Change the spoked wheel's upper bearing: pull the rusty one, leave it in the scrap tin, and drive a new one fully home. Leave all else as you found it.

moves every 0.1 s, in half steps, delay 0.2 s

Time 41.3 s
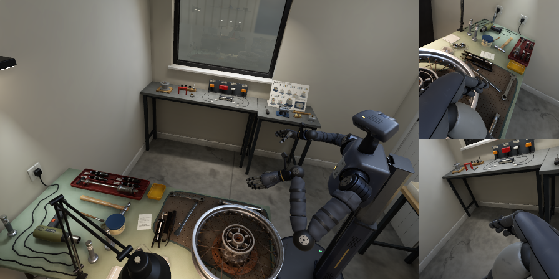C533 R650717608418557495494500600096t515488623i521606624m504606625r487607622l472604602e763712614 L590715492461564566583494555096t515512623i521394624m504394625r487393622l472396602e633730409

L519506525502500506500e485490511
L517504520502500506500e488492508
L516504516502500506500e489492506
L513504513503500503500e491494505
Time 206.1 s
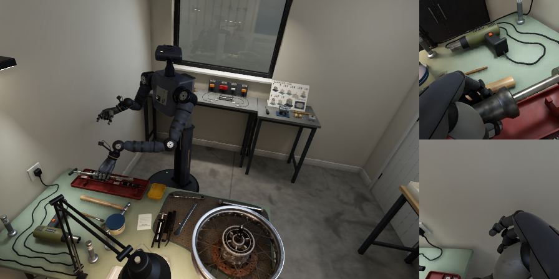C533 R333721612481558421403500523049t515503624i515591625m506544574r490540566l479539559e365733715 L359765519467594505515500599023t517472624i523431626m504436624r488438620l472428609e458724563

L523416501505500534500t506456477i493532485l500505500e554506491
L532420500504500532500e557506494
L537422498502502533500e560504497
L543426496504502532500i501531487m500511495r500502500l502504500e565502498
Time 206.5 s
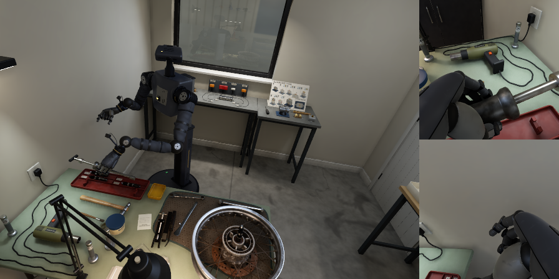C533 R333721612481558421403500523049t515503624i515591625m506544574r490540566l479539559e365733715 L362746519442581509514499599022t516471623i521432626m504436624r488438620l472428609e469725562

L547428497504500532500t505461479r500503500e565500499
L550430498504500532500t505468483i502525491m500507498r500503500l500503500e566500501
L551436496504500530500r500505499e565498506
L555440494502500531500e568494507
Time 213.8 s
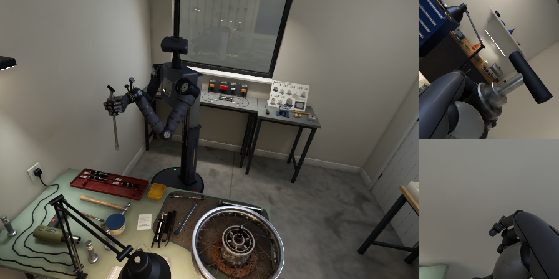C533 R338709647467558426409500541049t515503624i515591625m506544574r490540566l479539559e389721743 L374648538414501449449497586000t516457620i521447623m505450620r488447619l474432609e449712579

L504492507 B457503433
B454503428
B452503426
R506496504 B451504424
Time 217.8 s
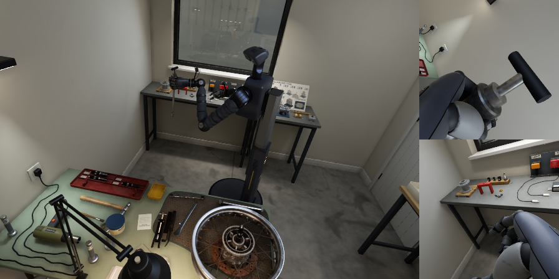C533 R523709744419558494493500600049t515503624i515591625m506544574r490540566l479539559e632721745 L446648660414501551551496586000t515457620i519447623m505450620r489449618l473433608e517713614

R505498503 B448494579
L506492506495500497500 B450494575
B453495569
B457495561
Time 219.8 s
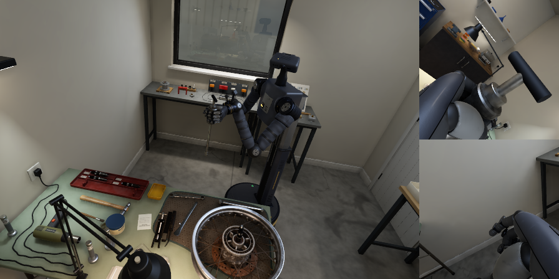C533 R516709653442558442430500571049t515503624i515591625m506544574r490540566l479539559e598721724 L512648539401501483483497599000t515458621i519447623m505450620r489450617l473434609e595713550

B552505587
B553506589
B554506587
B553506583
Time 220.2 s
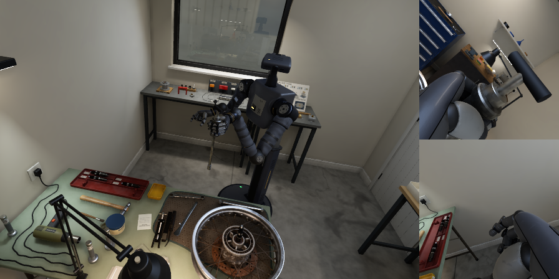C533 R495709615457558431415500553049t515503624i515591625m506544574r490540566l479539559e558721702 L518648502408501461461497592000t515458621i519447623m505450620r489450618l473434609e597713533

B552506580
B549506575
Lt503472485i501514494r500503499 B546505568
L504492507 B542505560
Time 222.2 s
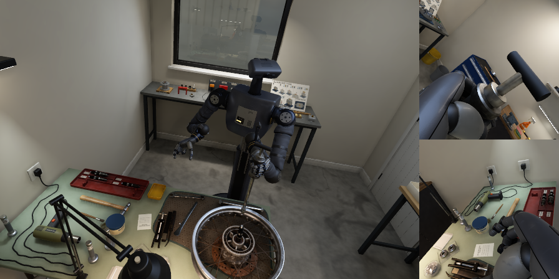C533 R484709513499558418400500501049t515503624i515591625m506544574r490540566l479539559e492721622 L562648429442501419419497558000t515458620i518447623m505450620r488451617l472436608e613713497

Rt500499500i500501500m500500502
Rt500495501i502506501m499502516r500499506l500499502
Rt500490500i504511500m498516537r499505532l502496516
Rt500487499i505512499m498549547r497535553l498514542
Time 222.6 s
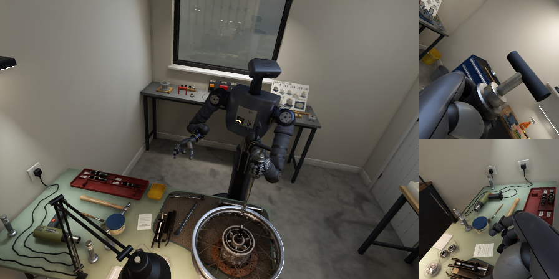C533 R484709513500558418400500500049t515503624i515591625m506544574r490540566l479539559e492721622 L562648429442501419419497558000t515458620i518447623m505450620r488451617l472436608e613713497

Rt500490498i504509498m499558534r497557548l493549545 Lt502472486i501516493r500501500
Rm500541514r498556525l492563527
Rm500521501r501533505l495546505 Li500513494
Rm500509500r501518498l499524493 Lt500469483i497506497r500498502l494505500
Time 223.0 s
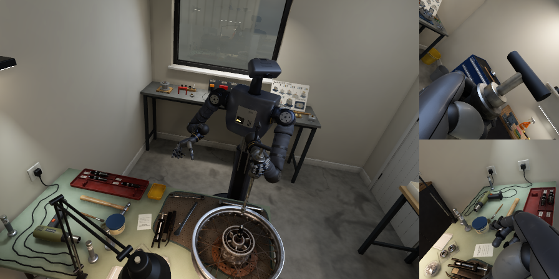C533 R484709514500558418400500501090t515490624i520605625m504584624r487568618l477551601e492721622 L562648429442501419419497558000t516458620i520448623m505450620r488451617l473435608e613713497

Rm500506500l500510495 Lt501467482i498503498r501498502l492506500
Lt501470484i499510495
Lt502471486i499519492m500503500r500502499
hold
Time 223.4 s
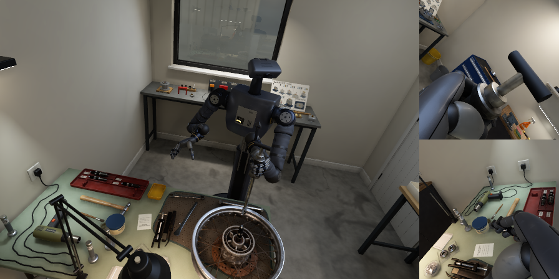C533 R484709514500558418400500501096t515488623i521604625m504606626r488605622l472600604e492721622 L562648429442501419419497558000t515457620i520447623m505450620r488449619l473434609e613713497

R508500497 Lt502470485i499516494r500503499
R516504491498498501500 L501494502t503468483i499512495r500502499e511496488
R528510478497494499500 L501496496t502466482i498511495m500501499r500500501e514494485
R542514463497492499500 L499498490t502465481i497507497e507496489
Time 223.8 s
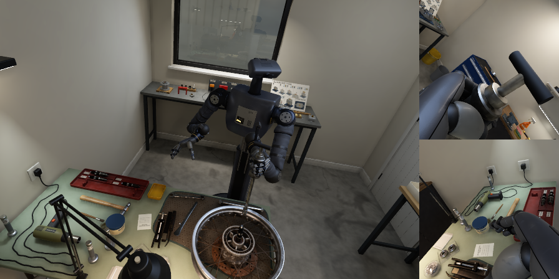C533 R485709513500558418400500501096t515488623i521604625m504606626r488607622l472603603e493722621 L562648429442501419419497558000t516460622i522450623m505452620r488449619l475434609e613713497

R555518450496490499500 L497498486501500497500t502467482i498512494e504496492
R565522441494488500500 L499498484r500502499
R570524437494488500500e537518452 L498500482t502469483i499514493r500503498
R572526438495488497500e534514451 L499498484501500496500
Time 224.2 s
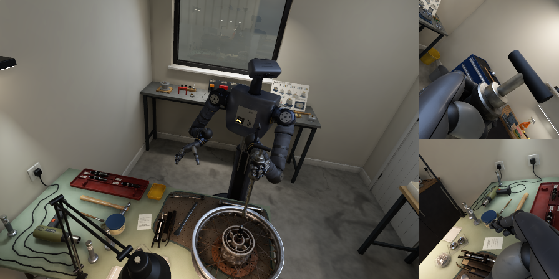C533 R494713505505556417400500495096t515488623i521604625m504606626r488607622l472603603e497725614 L561649427442501419419498558000t516458621i521448623m505452620r488449620l474434609e615712495

R572524438495486497500e534512451 L499500484
R572524436494486500500e535510453 L499500484i499512495
R572524436494488500500e523504448 L497500484
R570526437495488497500e504496442 L497498484501498497500
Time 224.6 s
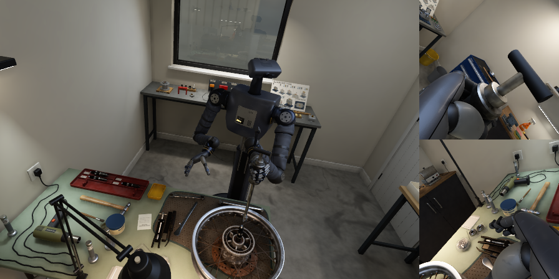C533 R510718490513553416401501485096t515488623i521604625m504606626r488607622l472603603e506728603 L561650422442501419419499558000t516458621i521449622m505452620r488450619l475434609e616711494

R570526437495486497500e509494444 L497498486
R570524437495486497500e527496449 L497496491501500497500
R570524439493488498500e536498450 L500496494
R572524438494488500500e536496448 L502496499t502468483i498511495l492506499
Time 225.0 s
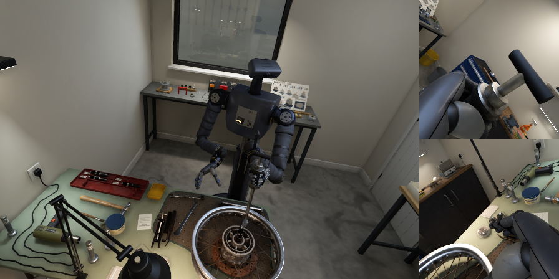C533 R526725474522549416403501475096t515488623i521604625m504606626r488607622l472603603e509728591 L560652417442501418418499558000t516458621i522449623m505452620r488450619l476433609e616710494

R572524436496486499500e537492446
R570524437495486497500e528484444 L499492504
R562522446495488497500e508476441 Li499514494
R551516456496492499500e493472439
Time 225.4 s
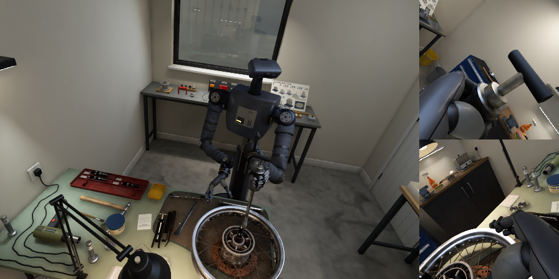C533 R542730459531545416406500466096t515488623i521604625m504606626r488607622l472603603e518727579 L560652415442501418418499558000t516458621i521448623m505452620r488450619l474434608e616710493

R536512469497494499500e491476453
R522506482500496500500e494482470
R511502494500498500500e497490484
Re499498496 Lt503469484r501503499l492505500
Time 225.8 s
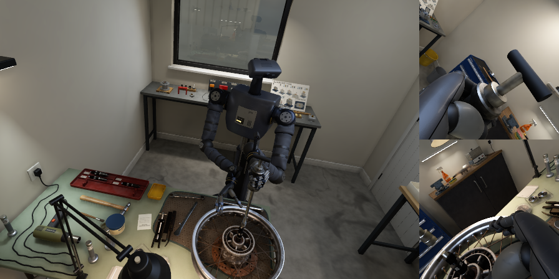C533 R554735448537542417409500459096t515488623i521604625m504606626r488607622l472603603e518722567 L560652415442501418418499558000t516458621i520448623m505452620r488450619l474434608e616710493

hold
hold
hold
hold
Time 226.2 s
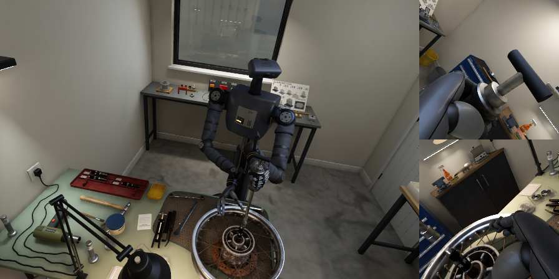C533 R556735447538542418409500459096t515488623i521604625m504606626r488607622l472603603e518721565 L560652415442501418418499558000t516458621i520448623m505452620r489450619l475434609e616710493

L502492506
R500496506 L503490509
hold
hold
hold
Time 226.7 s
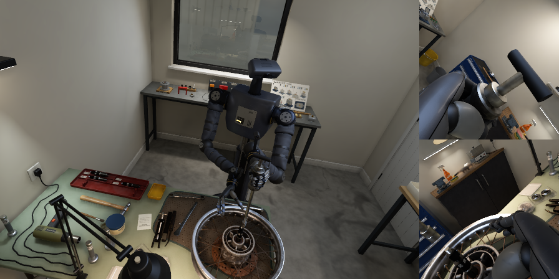C533 R555735447538543418409500458096t515488623i521604625m504606626r488607622l472603603e518721565 L560652416442501418418499558000t516458621i520448623m505452620r489450619l475434609e617710493

hold
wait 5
Lt503469483r500504498l491506500
hold
hold
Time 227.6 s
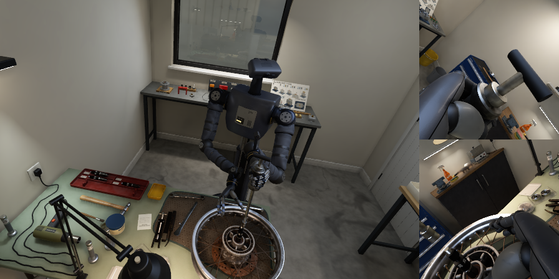C533 R555735447538543418409500459096t515488623i521604625m504606626r488607622l472603603e518721565 L560652416442501418418499558000t516458621i520448623m505452620r489450619l475434609e616710493

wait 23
Lt502469483r501504498l490507499
hold
hold
hold
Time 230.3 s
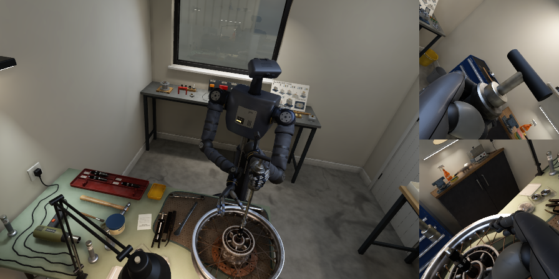C533 R555735447538543418409500459096t515488623i521604625m504606626r488607622l472603603e518721565 L560652416442501418418499558000t516458621i520448623m505452620r489451618l474434609e617710493

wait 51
Lt501468483i499515493r500503498l488506500
hold
Li499513494
Lt500466482i497507497r500501499l485507499
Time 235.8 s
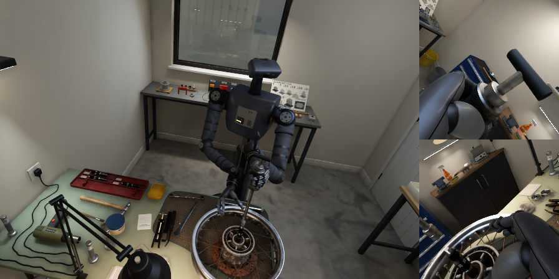C533 R555735447538543418409500459096t515488623i521604625m504606626r488607622l472603603e518721565 L560652416442501418418500558000t517458621i521448623m505452620r489452618l476435609e617710493

Lt501464480r499497502l487508499
Lt501465481i498509496r499498502l487508499
L500492506503500497500t501468483i500516493r499499501l489506499
L500494506i500518492r500500501l490506499
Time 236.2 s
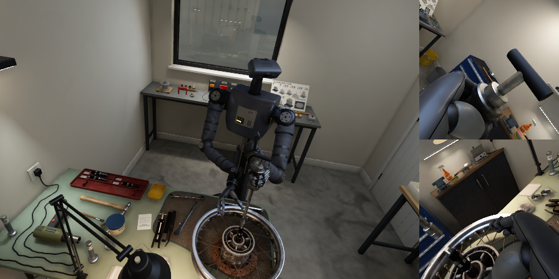C533 R555735447538543418409500459096t515488623i521604625m504606626r488607622l472603603e518721565 L560652416442501418418500558000t516459621i520448623m505453620r489451617l475436609e617710493

L500498506503500497500
L497502505505500496500i502520490l492506499
L497504505505500496500i501518492r500502499
L498504507505500496500
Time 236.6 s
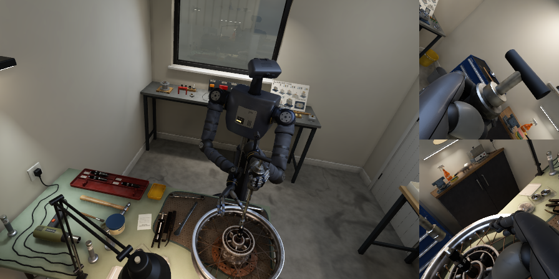C533 R555735447538543418409500459096t515488623i521604625m504606626r488607622l472603603e518721565 L560653416442502418418500558000t515459621i518448623m505453620r488450619l473438609e617710494

L498504507504500494500t502467482i500515493r500501500
L498502507504500494500
L498500507505500496500
L498500507505500496500
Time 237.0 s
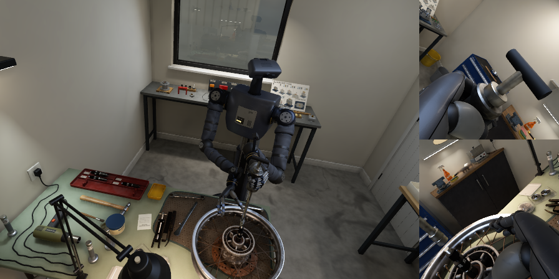C533 R555735447538543418409500459096t515488623i521604625m504606626r488607622l472603603e518721565 L559655416442505418418500558000t516459621i519448623m505453620r488451619l475438609e616711494

hold
L499496504
hold
hold
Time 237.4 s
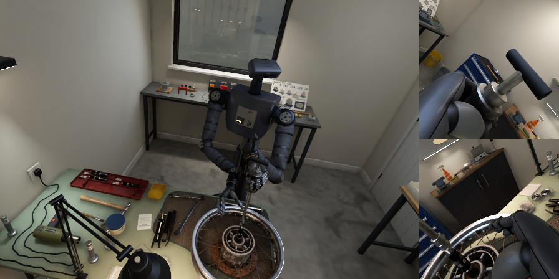C533 R555735447538543418409500459096t515488623i521604625m504606626r488607622l472603603e518721565 L559657416442507419418500558000t516459621i519449623m505453620r488450620l475438609e616711495

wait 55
Lt501467482i500516492r500502499l490506499
hold
hold
hold
hold
hold
hold
Li500515493r500503499l489506499
L502492506
hold
hold
L503494503
hold
L503494503
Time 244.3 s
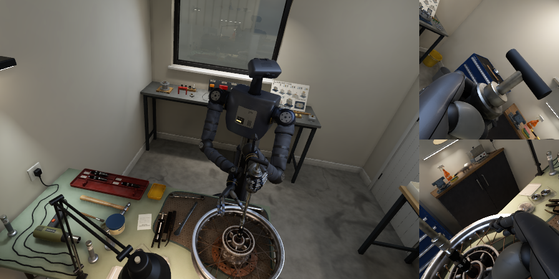C533 R555735447538543418409500459096t515488623i521604625m504606626r488607622l472603603e518721565 L559657416442507419418500558000t516459621i519449622m505453620r488452619l475438609e616712495

L504494505
L504494505
L504494505
hold
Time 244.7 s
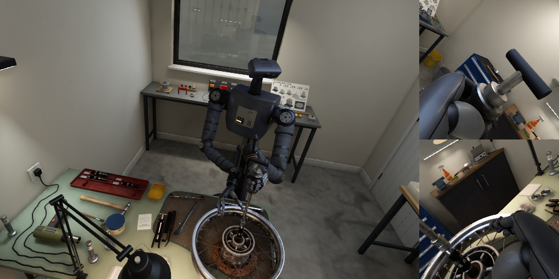C533 R555735447538543418409500459096t515488623i521604625m504606626r488607622l472603603e518721565 L559658416442507419418500558000t516459621i519449622m505453620r488452619l475438609e617712495

hold
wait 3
Lr501503498l488506499
hold
hold
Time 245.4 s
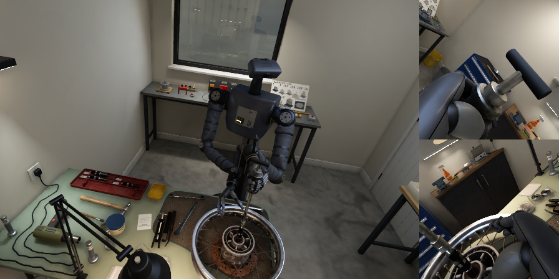C533 R555735447538543418409500459096t515488623i521604625m504606626r488607622l472603603e518721565 L560658416442507419418500558000t516459621i519449622m505453620r488452619l475438609e617712495

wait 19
Lt500467482i500514494r500503498
hold
hold
hold
hold
hold
hold
hold
hold
hold
hold
hold
hold
hold
hold
hold
hold
Li500516493
hold
hold
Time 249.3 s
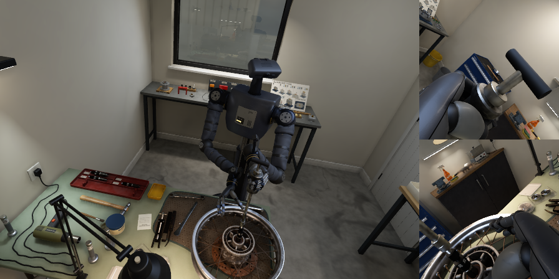C533 R555735447538543418409500459096t515488623i521604625m504606626r488607622l472603603e518721565 L560658416442507419418500558000t516459621i519448623m505453620r489453617l475438609e617712495

Li499513494l486505499
Lt500465481r500498502l487506499
Li499513493r500499501
Lt502467482i502518491
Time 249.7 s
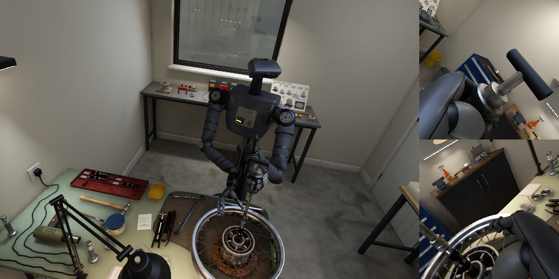C533 R555735447538543418409500459096t515488623i521604625m504606626r488607622l472603603e518721565 L560658416442507419418500558000t516460621i519449623m505453619r489453617l475438609e617712495

Li502519491r500503499l490505500
hold
Li501516493r500503499
Li500514494l488504499
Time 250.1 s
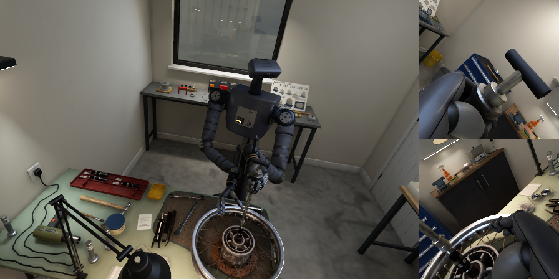C533 R555735447538543418409500459096t515488623i521604625m504606626r488607622l472603603e518721565 L560658416442507419418500558000t516459621i519449622m505453620r489452619l474439610e617712495

hold
hold
Li501516492
hold
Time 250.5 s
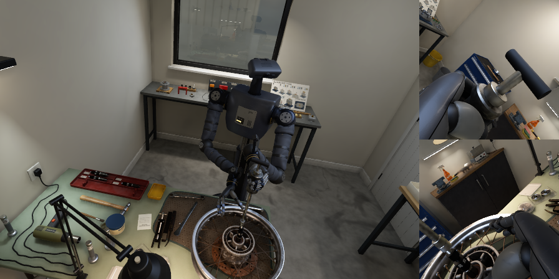C533 R555735447538543418409500459096t515488623i521604625m504606626r488607622l472603603e518721565 L560658416442507419418500558000t516459621i518449623m505453620r488453619l474439610e617712495

hold
Li500514494
hold
Li499512495r501503498
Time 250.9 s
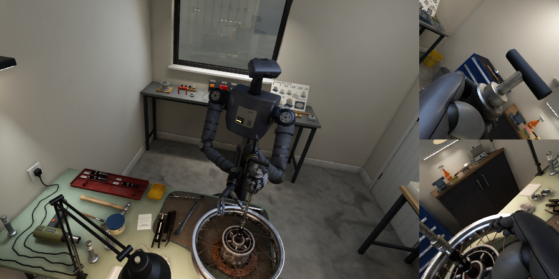C533 R555735447538543418409500459096t515488623i521604625m504606626r488607622l472603603e518721565 L560658416442507419418500558000t516460621i520450622m505453620r488453619l475439610e617712495

Lt501464480i498508496r500499501l487507499
hold
Lt502466482i500514494r500501500l489504499
hold
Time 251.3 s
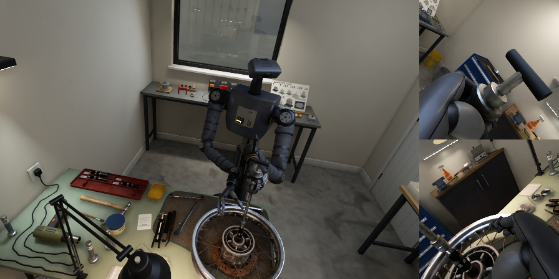C533 R555735447538543418409500459096t515488623i521604625m504606626r488607622l472603603e518721565 L560658416442507419418500558000t515460621i519449623m505453620r489452619l474439610e617712495

hold
hold
L501494504i499513494r500503499
hold
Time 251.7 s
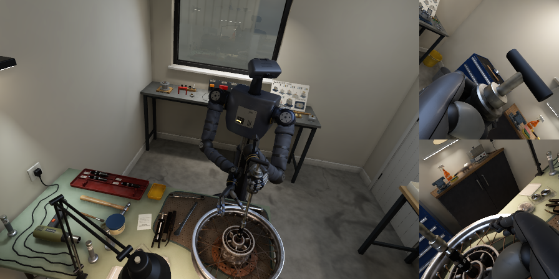C533 R555735447538543418409500459096t515488623i521604625m504606626r488607622l472603603e518721565 L560658416442507419418500558000t515460621i520450623m505453620r489452619l475439610e617712495

Li501514493
L503492503i502518491r500500499l490503499
hold
L501494504
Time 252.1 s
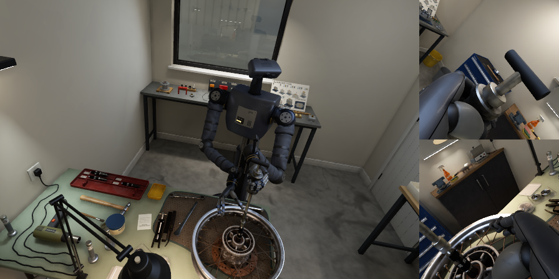C533 R555735447538543418409500459096t515488623i521604625m504606626r488607622l472603603e518721565 L560658416442507419418500558000t514459621i517449622m505452620r488453619l472440610e617712495

L501494504t503466482i500513494r501504498l488504499
Lt503465481r500500501l488505499e504496494
L501492504
Li499512495r500501499l487505499
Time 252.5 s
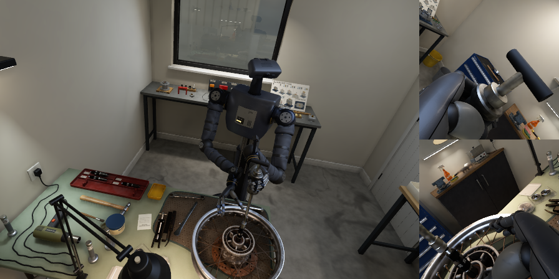C533 R555735447538543418409500459096t515488623i521604625m504606626r488607622l472603603e518721565 L560658415442507419418500558000t516460621i520450622m505453620r489453618l476439610e618712495

Lr499500500l488505499
Lt503466482i500514494r500502499l488505499
Li502518491l490503499
Li501517492
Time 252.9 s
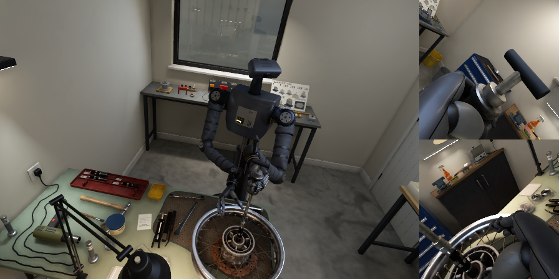C533 R555735447538543418409500459096t515488623i521604625m504606626r488607622l472603603e518721565 L560658415442507419418500558000t514459621i517448623m505452620r488452619l473440610e618712495

Lt502465481i499512495r500500501l487504499
Li499510496
hold
Lr500499500l486505499
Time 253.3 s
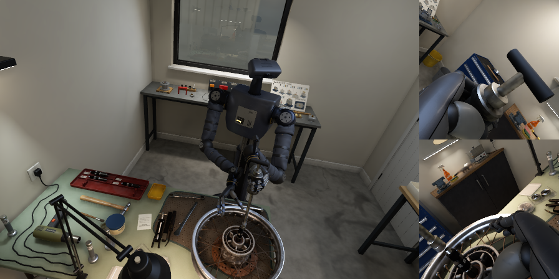C533 R555735447538543418409500459096t515488623i521604625m504606626r488607622l472603603e518721565 L560658415442507419418500558000t516461622i521450622m505453620r488451620l477439609e618712495

Lt503465481r499498500
hold
Lr500502499
hold
hold
hold
hold
hold
hold
hold
hold
hold
hold
hold
Lt504464481l485504499
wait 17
Lt505464480i498512495l484504499
hold
Li499513494
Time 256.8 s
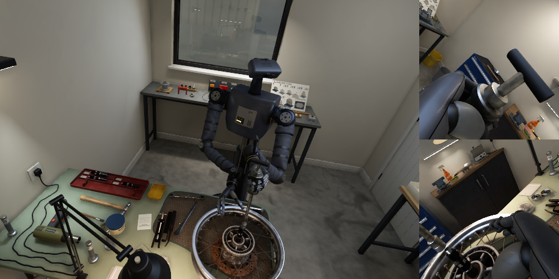C533 R555735447538543418409500459096t515488623i521604625m504606626r488607622l472603603e518721565 L560658415442507419418500558000t517461622i521450623m505453620r488451620l478439609e618712495

Lt505466481i501518491l486502500
hold
hold
Li500515493
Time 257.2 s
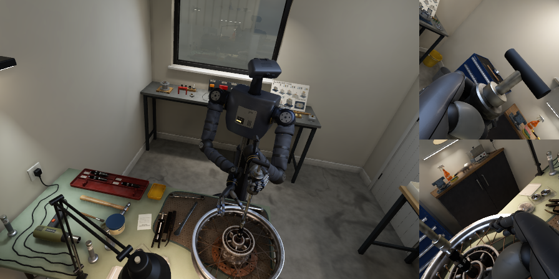C533 R555735447538543418409500459096t515488623i521604625m504606626r488607622l472603603e518721565 L560658415442507419418500558000t516459621i519449623m505453620r488451619l475440609e618712495

hold
hold
Lt504467482i501516493r500502499l487502499
hold
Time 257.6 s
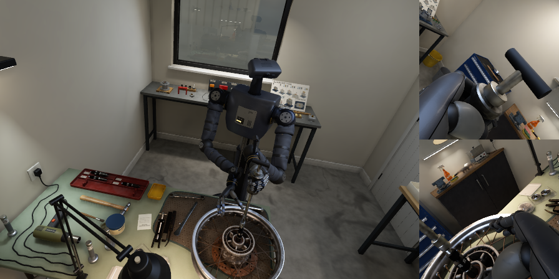C533 R555735447538543418409500459096t515488623i521604625m504606626r488607622l472603603e518721565 L560658415442507419418500558000t516459621i519449622m505453620r488451619l474439610e618712495

hold
hold
hold
hold
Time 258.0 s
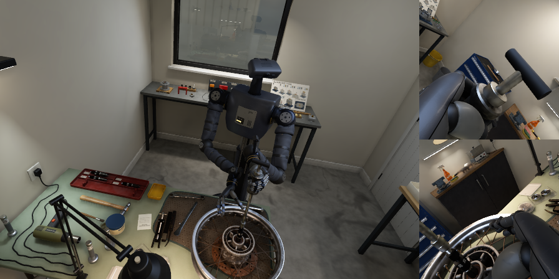C533 R555735447538543418409500459096t515488623i521604625m504606626r488607622l472603603e518721565 L560658415442507419418500558000t516459621i519449623m505453620r488452619l475439610e618712495

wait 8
Lt503467482l487503499
hold
hold
hold
Li501515493r500502499
hold
Li501516492r501503498l487503499
Li502518492r501502499
hold
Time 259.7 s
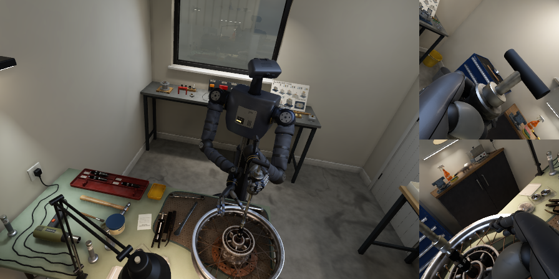C533 R555735447538543418409500459096t515488623i521604625m504606626r488607622l472603603e518721565 L560658415442507419418500558000t515459621i517448622m505453620r488452619l473440610e618712495

Li500514494r500503499
hold
Lt503465481i499512495r499500500l485504499
Li497506497r500499501
